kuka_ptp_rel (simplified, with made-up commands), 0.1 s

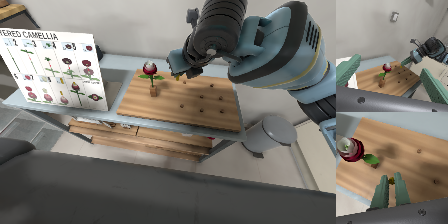R joints 115 19 -68 110 -119 91 52, 532 15 192, 47 29 -84, 52 -85 0, 12. L joints 33 55 51 127 -60 69 -15, 396 367 367, 64 -76 -7, -76 -64 7, 110. Torso joints 322. Base. Camera 209 9 448, 53 7 -85, 13 -99 0

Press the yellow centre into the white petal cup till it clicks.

R: PTP_REL {A1 1.64, A2 -3.25, A3 0.26, A4 -4.30, A5 1.08, A6 -0.05, A7 -2.10}
R: GRIP(7.3)
